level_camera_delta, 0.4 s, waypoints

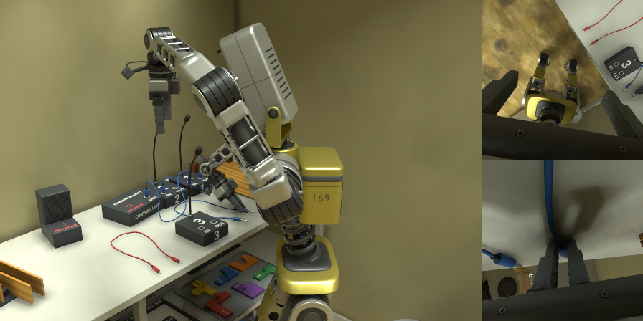R -2 872 1770, 63 74 -23, 33 0 94, 13. L -201 366 1250, 0 100 0, 2 0 100, 110. Base. Camera 1688, 0 35 94, 100 0 0

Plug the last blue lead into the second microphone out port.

R493460503505500512487 L500500501
